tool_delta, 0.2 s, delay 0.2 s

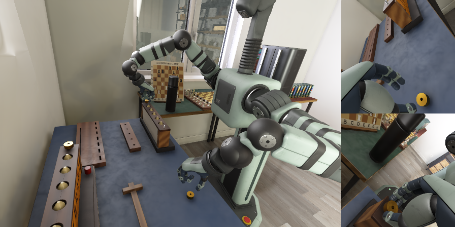R -98 329 878, -3 100 7, 90 -1 43, 16, tips 13 25 104, 20 53 106, 6 53 106, -9 36 47. L 105 400 388, 0 100 0, 79 0 -62, 34, tips 13 -16 104, 20 -62 105, 5 -63 105, -8 -34 55. Base. Camera 463, 4 41 91, 99 -10 0

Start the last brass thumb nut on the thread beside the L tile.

R500500501500500500485t503514496i499491498m500495498r500500500 L503502526500499523501t500500500m500501500r500500500 B500500500
